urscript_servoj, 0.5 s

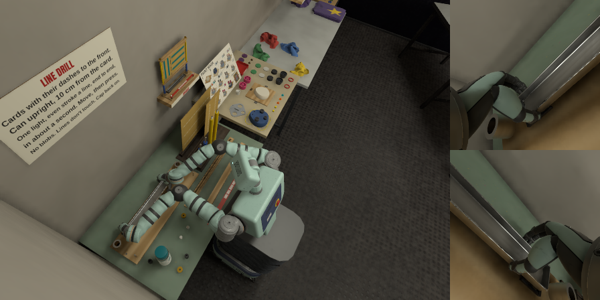R joints 126 8 -105 61 -120 70 -115, 615 157 44, 0 -2 -100, 100 9 0, 45, tips 13 8 104, 17 65 105, 4 65 105. L joints 108 13 111 94 101 97 66, 589 485 39, 1 -2 -100, -100 -8 0, 45, tips 13 -9 105, 18 -66 106, 3 -66 105. Torso joints 109. Base. Camera 61 590 1481, 22 -50 -84, -84 -54 10
servoj([2.1920, 0.1342, -1.8290, 1.0592, -2.0970, 1.2171, -2.0134]) # right
rq_move(114) # right
set_thumb([0.013, 0.008, 0.104]) # right
set_index([0.017, 0.065, 0.105]) # right
set_middle([0.004, 0.065, 0.105]) # right
servoj([1.8861, 0.2202, 1.9436, 1.6444, 1.7638, 1.6897, 1.1526]) # left
rq_move(114) # left
set_thumb([0.013, -0.009, 0.105]) # left
set_index([0.018, -0.066, 0.106]) # left
set_middle([0.003, -0.066, 0.105]) # left
set_torso([0.109])
set_base([0.000, 0.000, 0.0000])

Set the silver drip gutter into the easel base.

servoj([2.1772, 0.1382, -1.8303, 1.0715, -2.1119, 1.1968, -1.9817]) # right
rq_move(158) # right
set_thumb([0.013, 0.010, 0.104]) # right
set_index([0.017, 0.064, 0.105]) # right
set_middle([0.004, 0.064, 0.105]) # right
servoj([1.8813, 0.2104, 1.9397, 1.6506, 1.7767, 1.6758, 1.1525]) # left
rq_move(158) # left
set_thumb([0.013, -0.011, 0.105]) # left
set_index([0.018, -0.065, 0.106]) # left
set_middle([0.004, -0.065, 0.105]) # left
set_base([0.000, 0.000, 0.0003])
